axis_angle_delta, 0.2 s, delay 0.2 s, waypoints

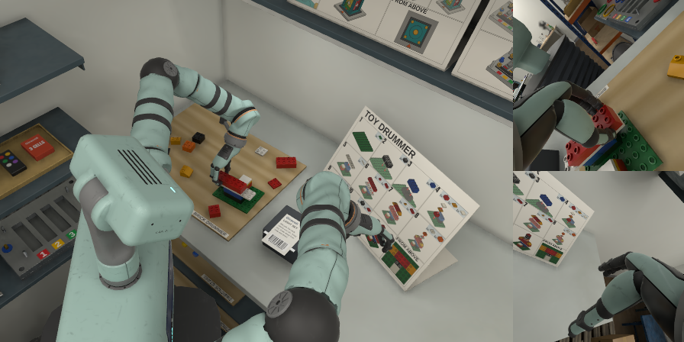R 460 85 326, 0 0 -100, 100 0 0, 81, tips 13 -10 103, 18 89 104, 3 90 105. L 194 529 74, 0 0 -100, 66 75 0, 26, tips 13 -18 104, 18 -57 105, 3 -57 105. Base. Camera 194 -455 1140, 7 68 -73, 100 -9 1

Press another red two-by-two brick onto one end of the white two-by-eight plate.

right position: 0.1 0.2 -0.1; rotation: 0.06 -0.97 -0.22 0.1
left position: 0.0 0.0 0.2; rotation: -0.24 0.30 0.92 0.8; gripper: 1.1; thumb: 0.0 -0.3 0.0; index: 0.0 0.1 0.0; middle: 0.0 0.1 -0.1
base: 0.0 0.0 0.0
